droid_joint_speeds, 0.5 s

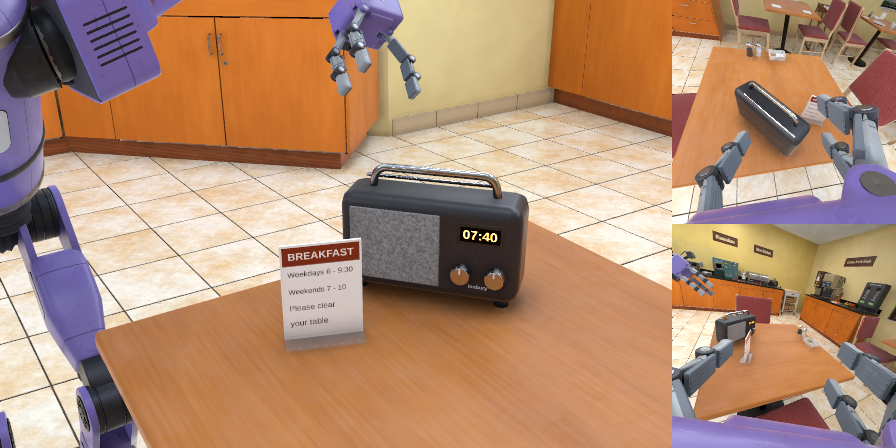R joints 47 60 10 131 -82 48 -15, 541 -72 320, 41 90 -15, 91 -42 -2, 128. L joints -59 59 84 115 -39 44 -26, 379 547 282, 77 -24 -59, -3 -94 34, 98. Torso joints 312. Camera 1328 -63 553, -80 44 -41, 49 87 -3

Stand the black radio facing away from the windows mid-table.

[0.00, 0.00, 0.00, 0.00, 0.00, 0.00, 0.00, 0.00, -0.23, 0.44, 0.45, -0.07, -0.73, 0.39, 1.17, 0.45, 0.000]
